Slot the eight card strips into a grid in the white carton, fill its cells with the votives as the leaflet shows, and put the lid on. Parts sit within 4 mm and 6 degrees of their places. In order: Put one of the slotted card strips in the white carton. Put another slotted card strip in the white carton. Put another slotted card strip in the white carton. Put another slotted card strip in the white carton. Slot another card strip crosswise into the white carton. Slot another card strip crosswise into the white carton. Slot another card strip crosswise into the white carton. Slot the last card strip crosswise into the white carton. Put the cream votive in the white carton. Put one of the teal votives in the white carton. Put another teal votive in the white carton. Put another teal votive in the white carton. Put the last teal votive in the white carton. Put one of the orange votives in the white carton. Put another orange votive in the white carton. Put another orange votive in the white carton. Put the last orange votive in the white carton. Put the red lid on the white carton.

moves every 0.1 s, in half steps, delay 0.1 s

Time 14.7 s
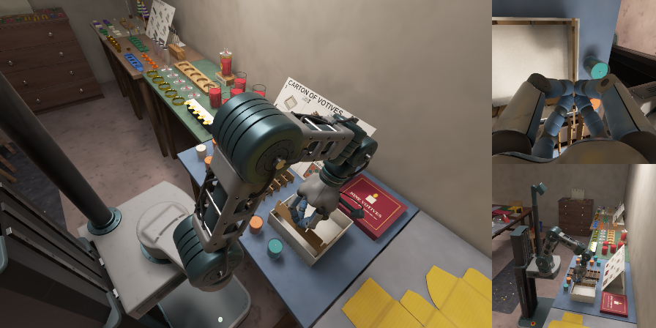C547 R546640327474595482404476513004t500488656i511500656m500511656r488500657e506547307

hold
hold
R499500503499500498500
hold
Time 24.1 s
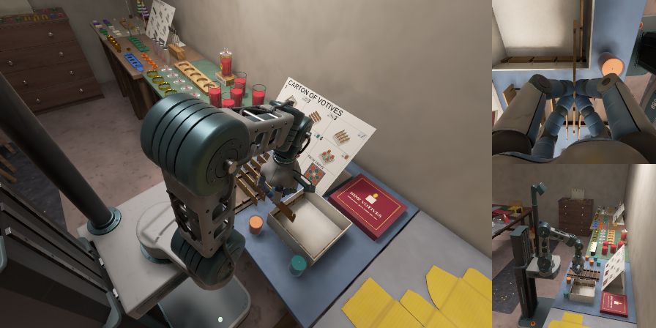C547 R531639347499600500401499512004t500489656i512500656m500512656r489500656e489542298

R583502450
R573504456
R553506471
R534506482
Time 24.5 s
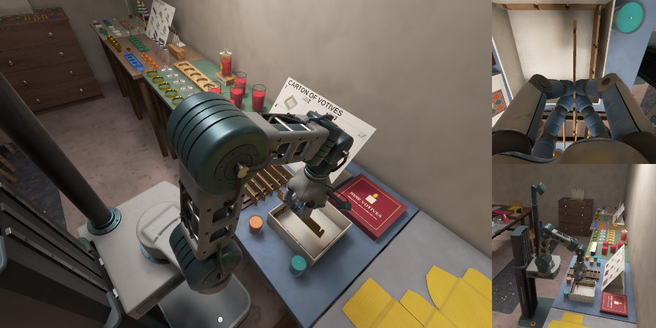C547 R548639336499600500401499511004t500489656i512500656m500512656r489500656e495543299

R516504492
hold
hold
hold
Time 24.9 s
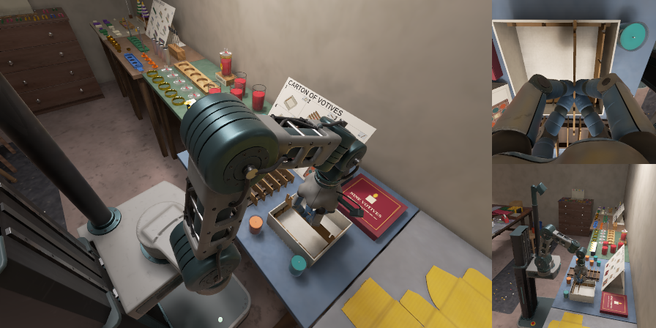C547 R553640333500600500401499511004t500489656i512500656m500512656r489500656e497544300

hold
R499510503499498503500e511508500
R500524504497498503500
R501540502
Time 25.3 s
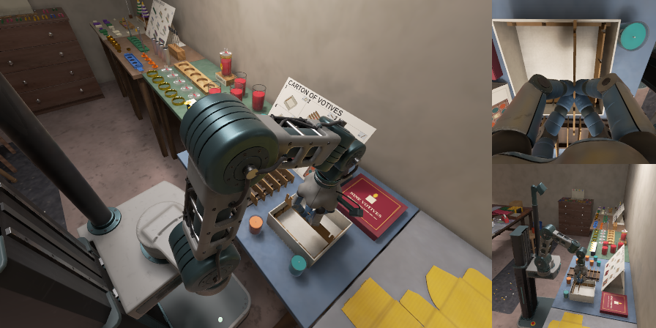C547 R553641334499600500401499510004t500489656i512500656m500512656r489500656e498544300

R501550504
R498546501i481499488r520499487
R499536498
R500532500500500500500
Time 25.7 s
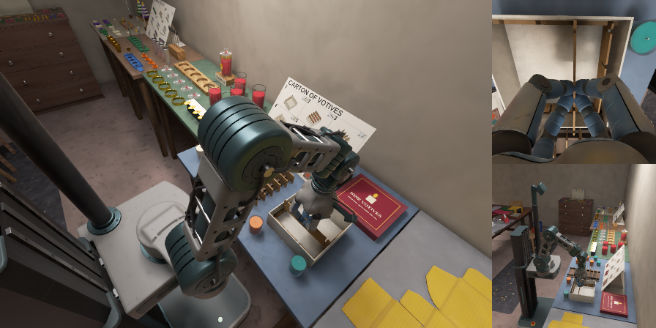C547 R553650334498600499401498510004t500489656i512500656m500512656r489500656e502546303

R500534500t500513493i481499489r520499488
R500534500i481499489r520499488
R500528500i481499489r520499488
R500516500i481499488r520499487
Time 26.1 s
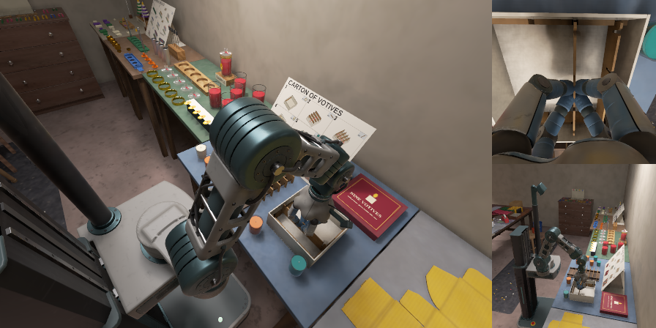C547 R553657334498600498401498510004t500489656i512500656m500512656r489500656e506548305

Ri481499488r520499487
Ri481499488r520499487
Ri481499489r520499488
Rt500510495i485499492m500485492r515499491
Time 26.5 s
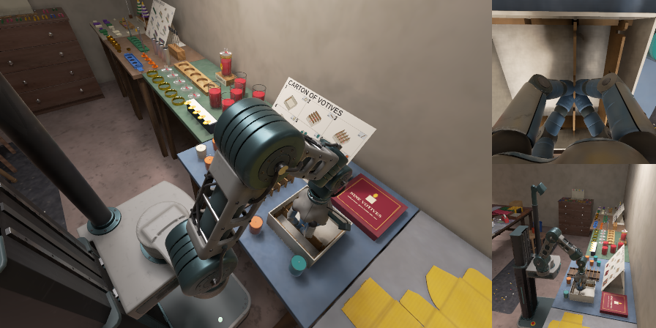C547 R553659334498600499401498510004t500489657i513500656m500512656r489500656e507548305

Rt500503498i495500497m500495497r505500497
Rt500499500i501500500m500501500r499500500
Rt500497500i503500500m500503500r497500500
Rt500495500i505500500m500505500r495500500
Rt500492500i507500500m500507500r493500500
Ri507500500m500507500r493500500
Ri502500501m500503501r496500501
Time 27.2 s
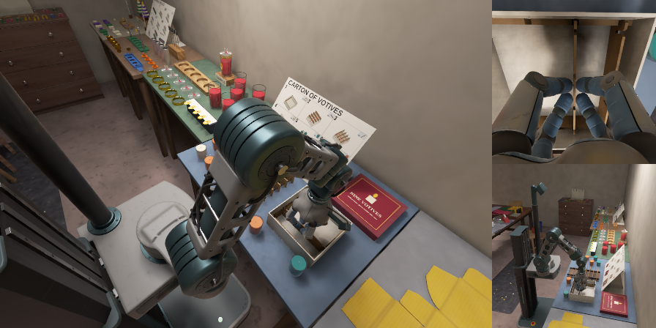C547 R553659334498600499401498510016t500483657i518500657m500518657r483500657e507548305

Rt500499501m500500501
R500488500
R500472500
R498448501
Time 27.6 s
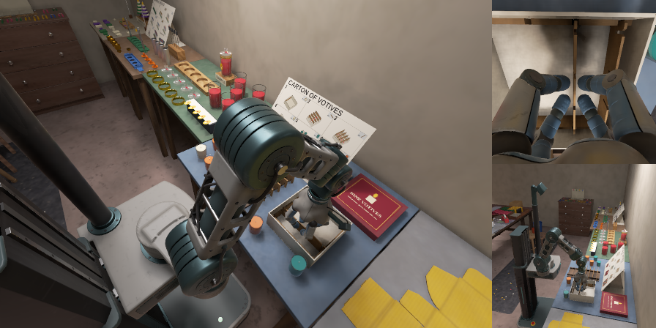C547 R553659334498600498401498510023t500479658i520500658m500521657r479500658e506548305

R495432504
R480438514
R464458529
R441480547501502502500
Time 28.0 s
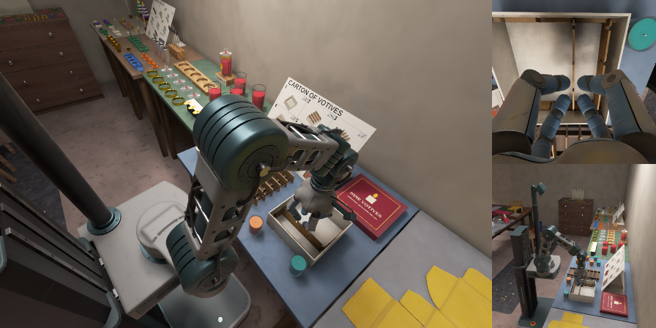C547 R551646335498600499401499510022t500479658i520500658m500520658r479500658e500545302

R425492560
R416498565500502500500
R415500568
R415502568502502499500
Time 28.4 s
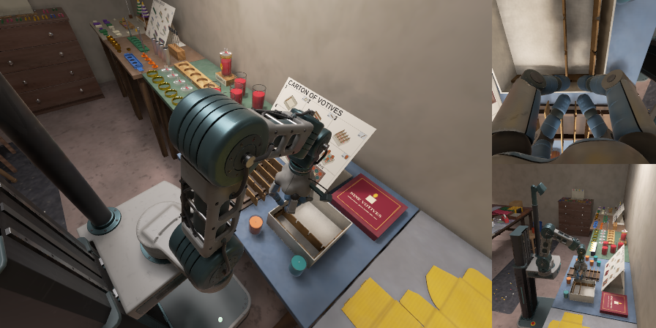C547 R537644347499600499401499511022t500479658i520500658m500520658r479500658e494543302

R414500566
R412500567500502500500
R414502566500502500500
R421506561
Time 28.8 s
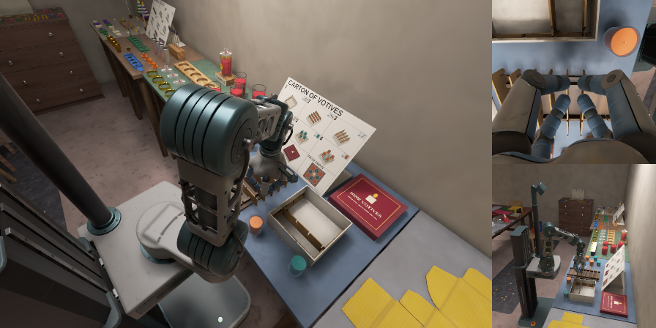C547 R519644362500600499401500513022t500479658i520500658m500520658r479500658e492543306

R431512553503502501500
R449514539
R468512523501500502500
R487506510
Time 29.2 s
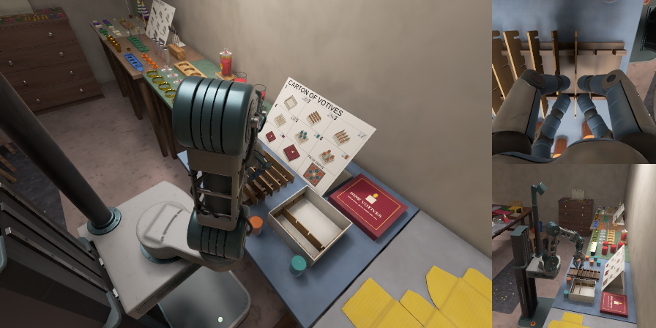C547 R504646373500600500401500514022t500479658i520500658m500520658r479500658e493543313

R497502503
hold
hold
R502512499
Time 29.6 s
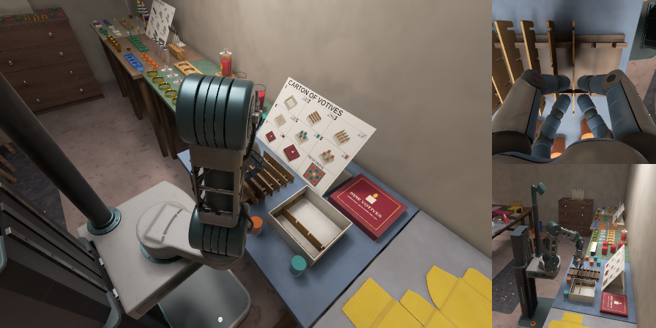C547 R502647375500600500401500514022t500479658i520500658m500520658r479500658e493543314

R502526499e499508513
R502538499
R499542498
R500538500
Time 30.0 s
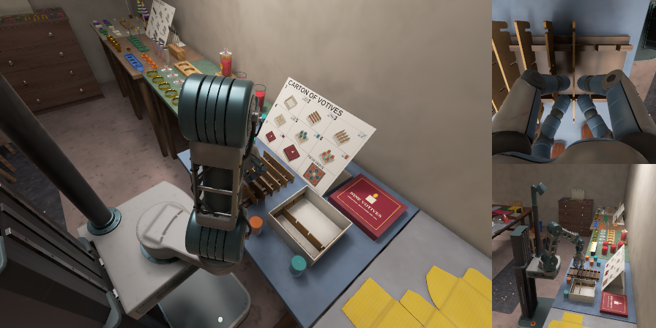C547 R503653374500600500401500514022t500479658i520500658m500520658r479500658e493544317

R501528502
R500514500
hold
hold
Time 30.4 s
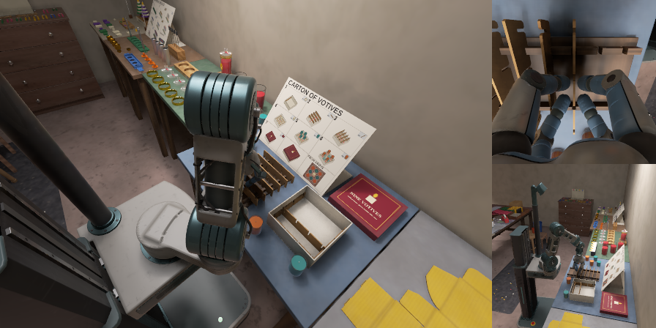C547 R503658375500600500401500514022t500479658i520500658m500520658r479500658e494545321

hold
Rt500506500i495500500m500495500r506500500
hold
Rt500506500i495500500m500495500r506500500
Rt500506500i495500500m500495500r506500500
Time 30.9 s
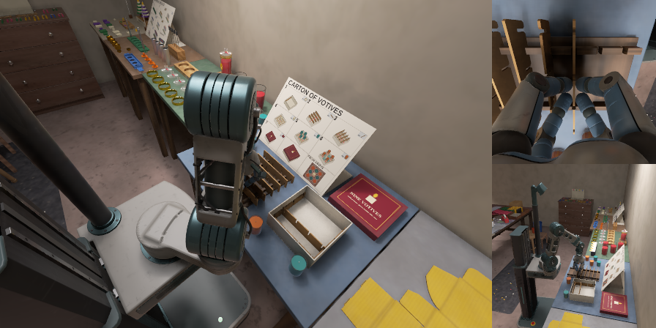C547 R503658375500600500401500514013t500484658i516500658m500516658r484500658e494545321

Rt500506500i495500500m500495500r506500500
Rt500501500i499500500m500499500r504500500
Rt500506496i491500495m500491495r509500495
Rt500512492i482500489m500482489r517500489
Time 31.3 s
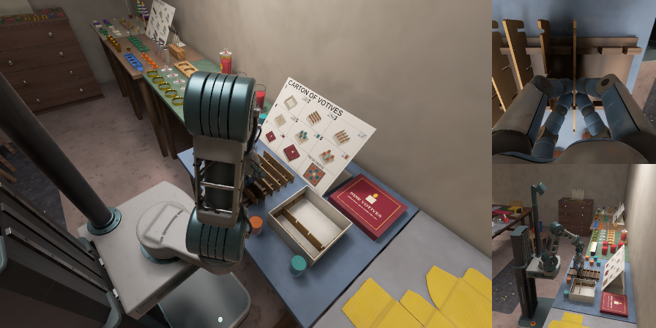C547 R503658375500600500401500514009t500487659i514500659m500514658r487500659e494545321

Rt500516490i477500485m500477485r523500485
Rr521500486
R500494500t500514492i479500487m500479487
R500482500
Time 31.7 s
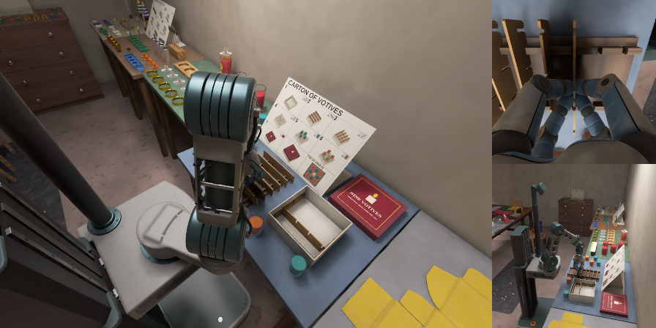C547 R503658375500600500401500514004t500489657i512500657m500512657r489500657e494545321

R500464500
R500444500
R504434499
R509432496
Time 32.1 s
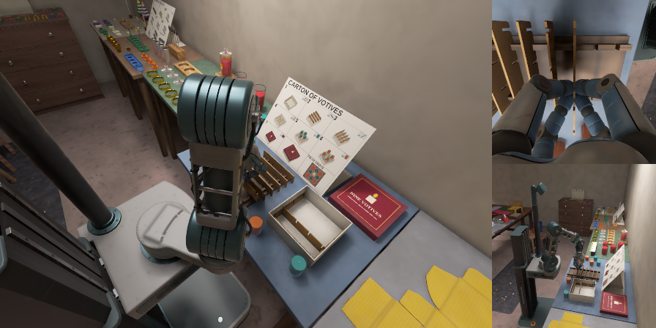C547 R503649375500600501401500514004t500489657i512500657m500512657r489500657e493544316

R526446485
R550468474
R573486462
R588496457
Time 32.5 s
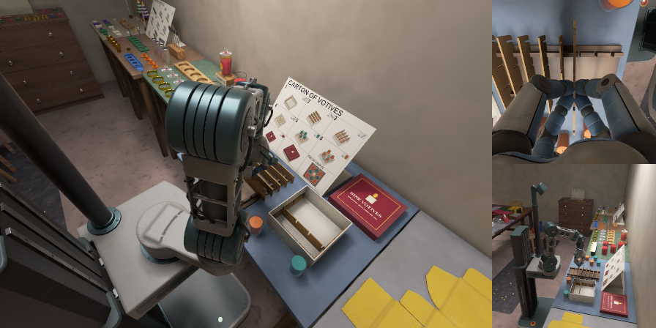C547 R510639370500600500401500514004t500489657i512500657m500512657r489500657e492543308

R593500453500498500500
R594500450
R597500451499498498500
R597500451
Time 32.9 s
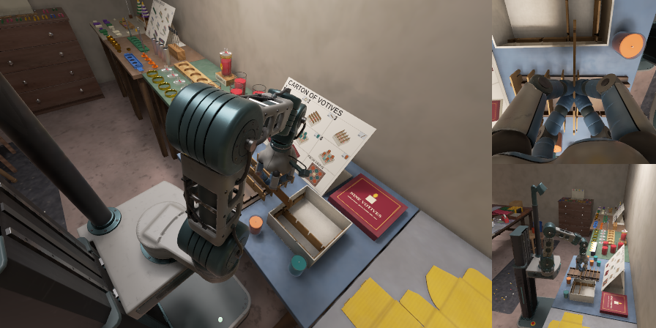C547 R530639360499600501401499513004t500489657i512500657m500512657r489500657e493543306

R595500452499498498500
R595500452
R591502453
R584504456e539516500
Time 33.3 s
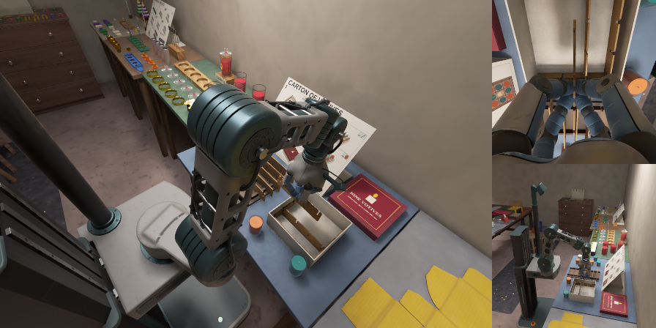C547 R550639349499600500401499511004t500489657i512500657m500512657r489500657e499544307

R568504465
R544506476
R524506490
R508504499499498498500
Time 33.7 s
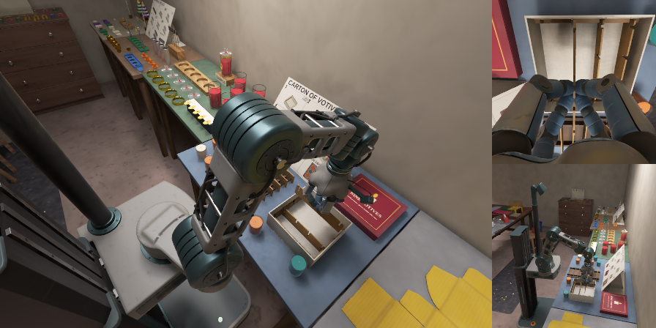C547 R562640342499600500401499511004t500489657i512500657m500512657r489500657e506547307

hold
hold
hold
R500510500
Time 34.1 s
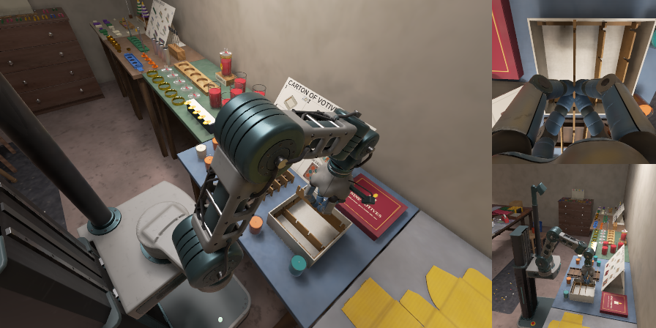C547 R563640342500600500401500511004t500489657i512500657m500512657r489500657e507547307

R500524500
R500540500
R498550501
R498546501
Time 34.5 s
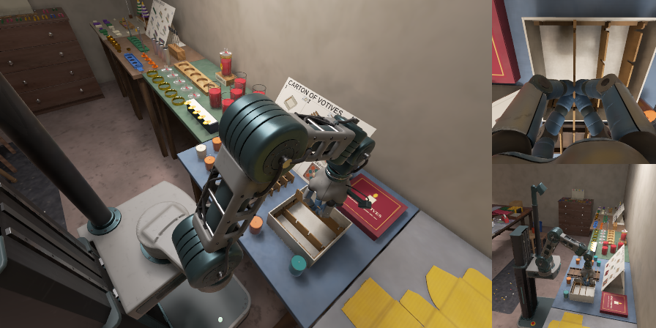C547 R563646342499600500401500511004t500489657i512500657m500512657r489500657e508548308

R500536500
R500532500
R500534500
R500534500
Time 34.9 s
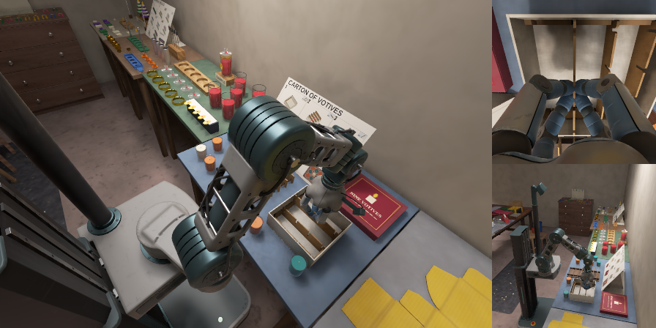C547 R563655342500600500401500511004t500489657i512500657m500512657r489500657e511550310

R499528498
R500516500
hold
hold
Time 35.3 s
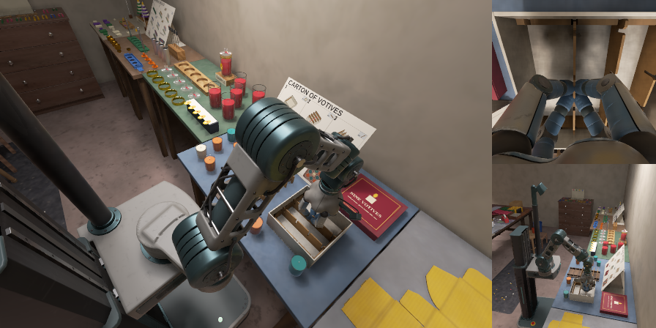C547 R563660342500600500401500511004t500489657i512500657m500512657r489500657e514551311

hold
Rt500507496i489500494m500489494r511500494
Rt500499500i501500500m500499500r501500500
Rt500498500i502500500m500502500r498500500
Rt500496500i504500500m500504500r496500500
Rt500493500i507500500m500507500r492500500
Rt500492500i507500500m500508500r492500500
Rt500495500i504500500m500504500r495500500
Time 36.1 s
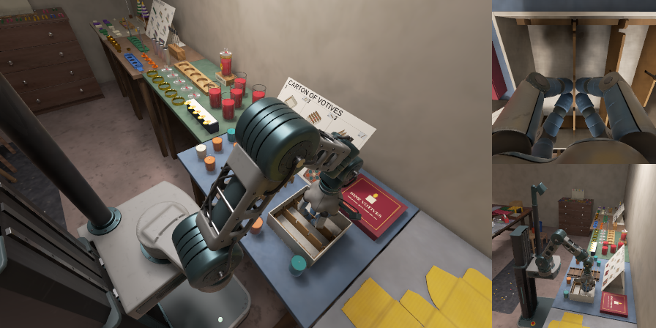C547 R563660342500600500401500511014t500484657i517500657m500517657r484500657e514551312

Rt500499500i501500500
R500494500
R500480500
R500460500
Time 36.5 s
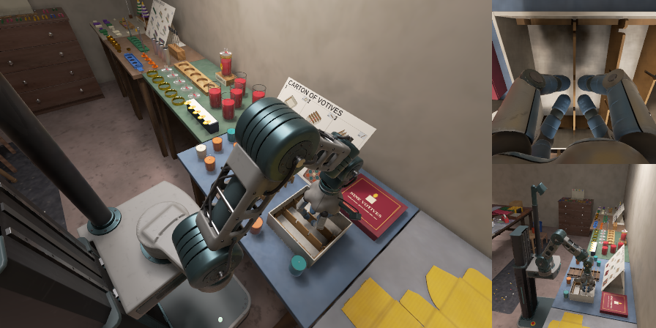C547 R563659342500600500401500511023t500480657i521500657m500521657r479500657e514551311

R498438501
R488434507
R469446521
R448468538
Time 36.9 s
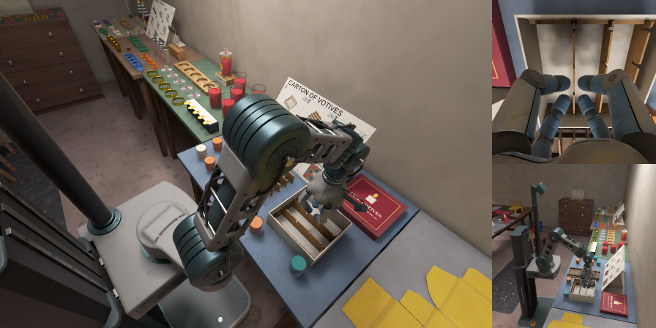C547 R562648343500600500401500511022t500480657i521500657m500521657r479500657e508548309

R427488550499502503500
R415498557
R410500561500502500500
R408500562500502500500
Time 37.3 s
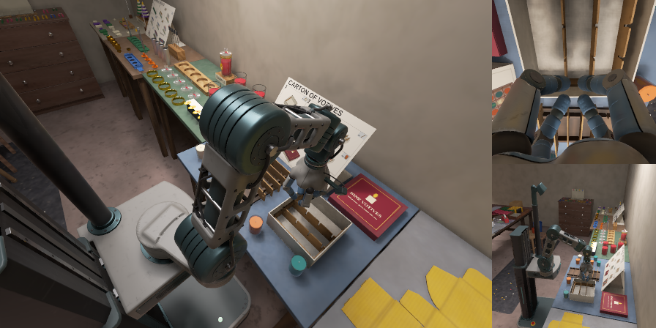C547 R548644353500600500401500512022t500480657i521500657m500521657r479500657e501545309

R408500562
R410500561501502502500
R410500561
R414504560501502502500
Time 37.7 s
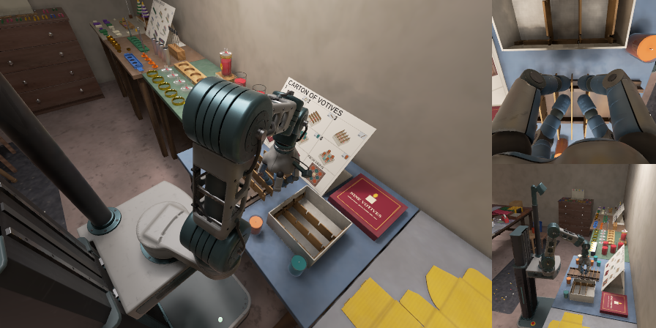C547 R529644366500600500401500513022t500480657i521500657m500521657r479500657e496544312

R421510555
R436514545
R458514530500500500500
R478510515
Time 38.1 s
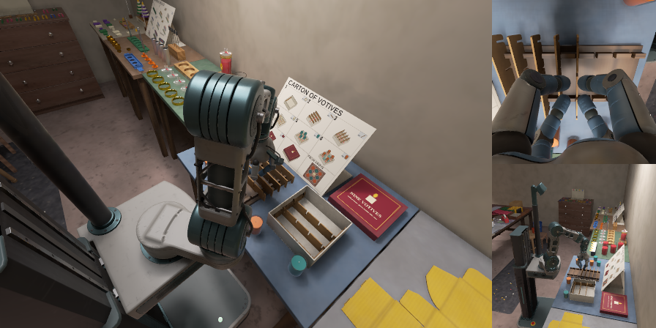C547 R513645378500600500401500514022t500480657i521500657m500521657r479500657e495544318

R491504506
R498500501
hold
hold
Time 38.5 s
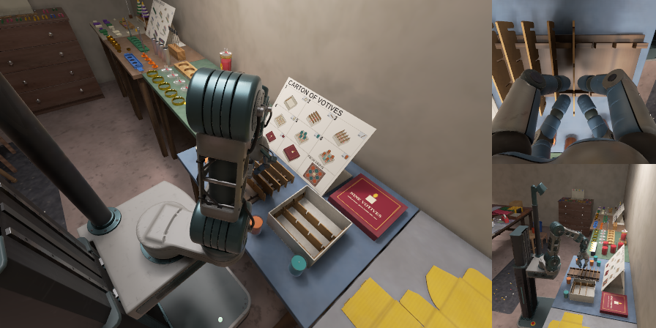C547 R510647380500600500401500514022t500480657i521500657m500521657r479500657e495544320

R500512500e499508503
R502524499
R501536497501500502500
R500542500
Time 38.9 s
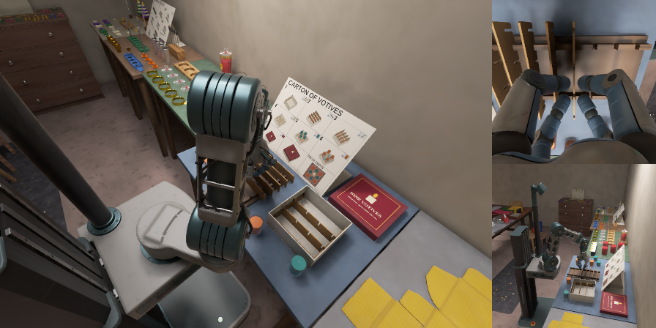C547 R510650380500600500401500514022t500480657i521500657m500521657r479500657e495545321

R500538500
R499526498
R500512500
R500504500
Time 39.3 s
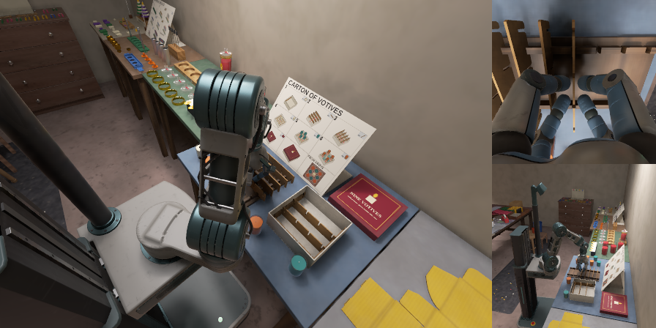C547 R510657380499600500401499514022t500480657i521500657m500521657r479500657e496546325

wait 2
Rt500504500i496500500m500496500r505500500
hold
Rt500504500i496500500m500496500r505500500
Rt500504500i496500500m500496500r505500500
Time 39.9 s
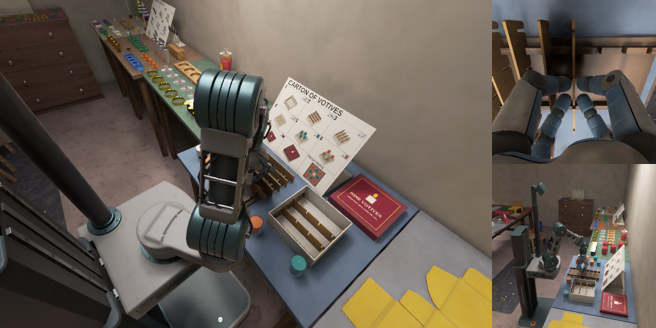C547 R510657380500600500401500514017t500483657i518500657m500518657r482500658e496546326

Rt500504500i496500500m500496500r505500500
Rt500504500i496500500m500496500r505500500
Rt500500501i499500500m500499500r501500500
Rt500505497i492500495m500492495r509500495
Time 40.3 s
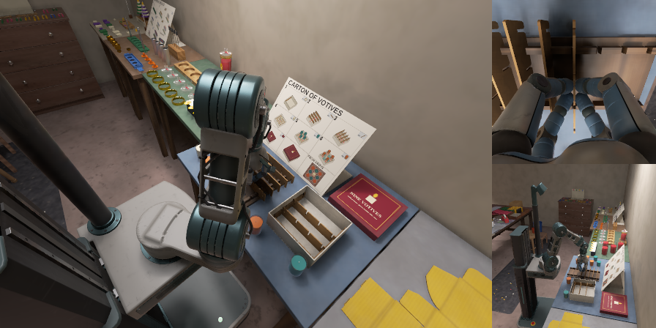C547 R510657380500600500401500514009t500487658i515500658m500515658r487500658e496546326

Rt500510493i483500490m500483490r517500489
Rt500514492i478500487m500478487r522500486
R500494500t500512493i480500488m500480488
R500482500i482500489
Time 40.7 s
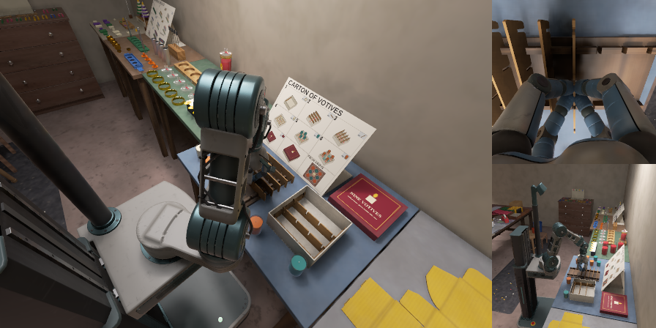C547 R510657380500600500401500514005t500489656i512500656m500512656r489500657e496546326

R500464500
R500444500
R504434499
R509432496499500498500
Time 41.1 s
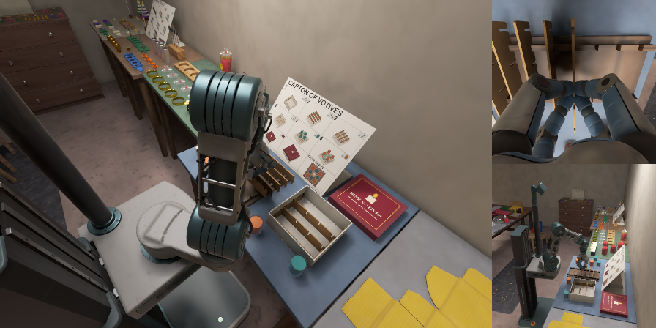C547 R510650380500600501401500514004t500490655i511500655m500512656r489500657e495545321

R527448487500498496500
R552470473502498493500
R573488462503500492500
R587498455505500490500
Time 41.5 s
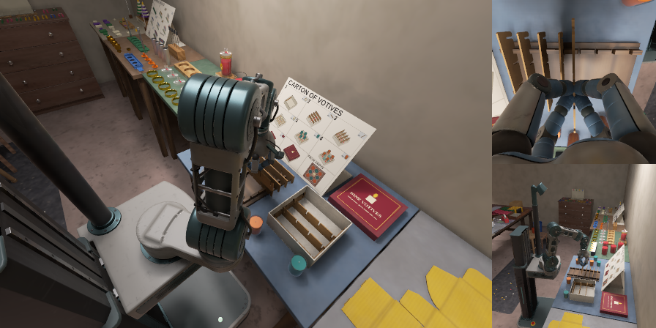C547 R516639377503600501401502513004t500489656i511500656m500512656r489500657e494543314

R593500453504498488500
R595500452503498486500
R595500452503498486500
R593500453505498485500
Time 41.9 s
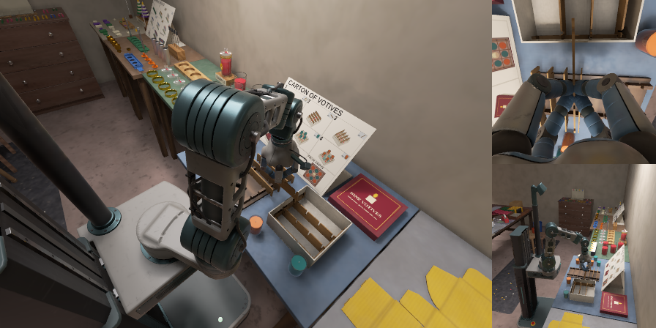C547 R535639367510599504401510513004t500489656i511500656m500512656r489500657e494543309

R595500452507500486500
R595500452510500487500
R591500453513498489500
R582502457518496491500
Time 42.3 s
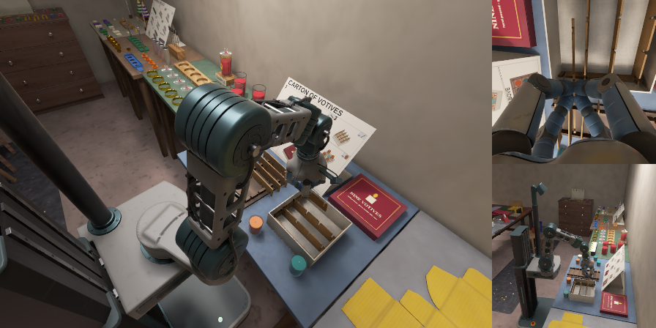C547 R555639356519598509402518513004t500489656i511500656m500512656r489500657e496544305

R566504465517498493500
R544508476511500496500e518510484
R523506489
R509502494
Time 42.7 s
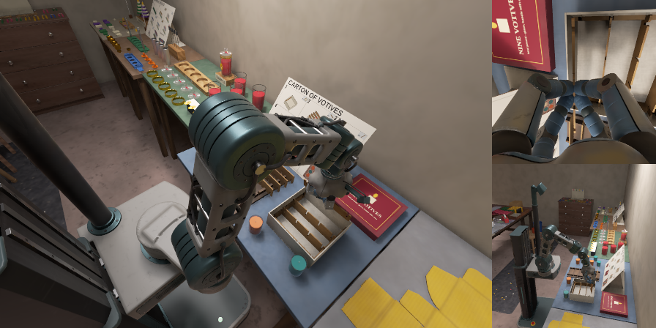C547 R569640349523595519403521513004t500489656i511500656m500512656r489500657e500545302

hold
hold
hold
R499510503503500501500
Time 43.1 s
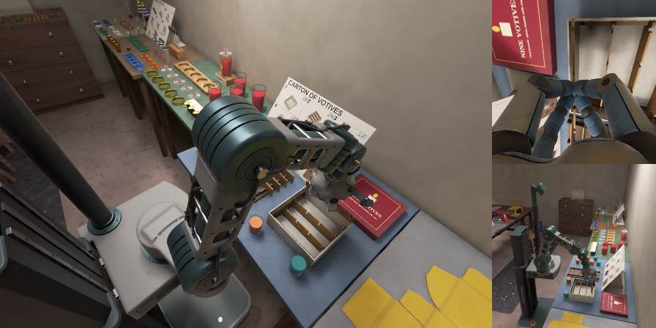C547 R570640348524595520403521513004t500489656i511500656m500512656r489500657e500545301

R498524505
R499540503
R498548501
R497544499
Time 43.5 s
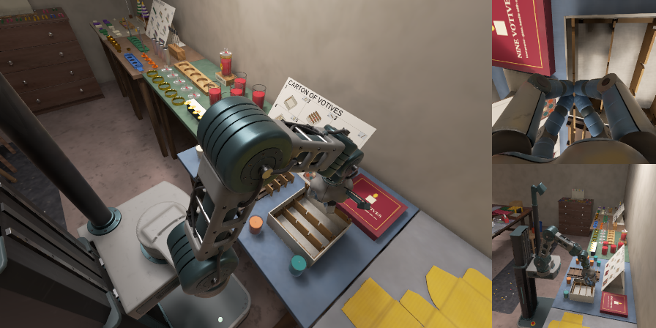C547 R570645349523595521403521513004t500489656i511500656m500512656r489500657e502546302

R500532500
R500524500
R500518500
hold
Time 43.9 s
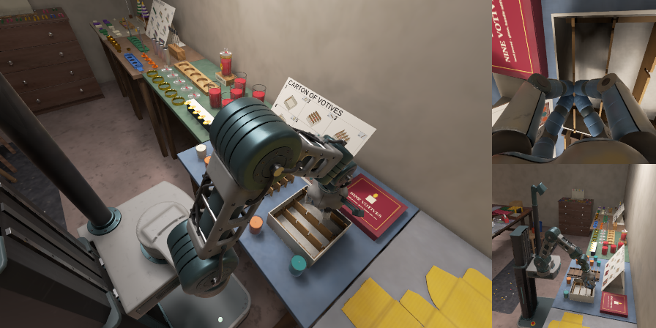C547 R570652349523595521403521513004t500489656i511500656m500512656r489500657e506548304

R500502500
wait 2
Rt500506497i491500495m499490495r511500494
Rt500501500i501500500m500499500r499500500
Rt500498500i502500500m500502500r498500500
Rt500496500i504500500m500504500r496500500
Rt500496500i504500500m500505500r496500500
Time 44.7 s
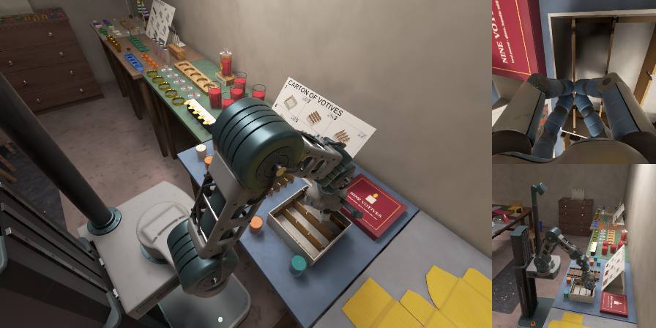C547 R570654349523595521403521513007t500487656i513500656m500513657r487500657e506548305

Rt500497500
Rt500498500m500502500r496500500
Rt500497500i502500500m500502500
R500498500t500497501i503500501r497500500
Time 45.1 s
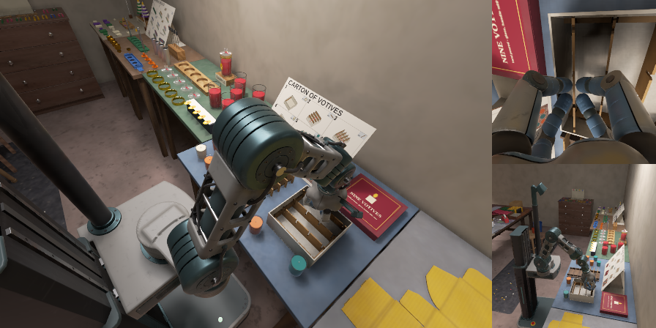C547 R570654349523595521403521513016t500483656i517500656m500518657r482500657e506548305

R501492502m500502501
R503488503
R507490506
R510494509t500499500
